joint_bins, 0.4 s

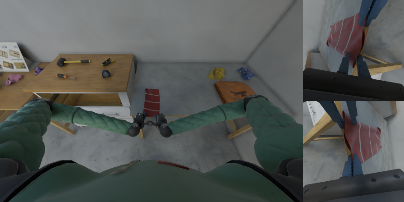R joints 58 39 -116 126 -19 -75 21, 538 -39 812, 79 26 -55, 57 0 82, 3. L joints 57 42 -114 126 -23 -71 21, 546 55 813, 80 -30 -52, -54 0 -84, 20. Torso joints 802. Base. Head 0 53. Camera 136 0 1552, 60 0 -80, 0 -100 0

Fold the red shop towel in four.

128 128 128 128 128 128 128 3 130 129 129 131 137 128 126 17 128 128 128 128 128 128
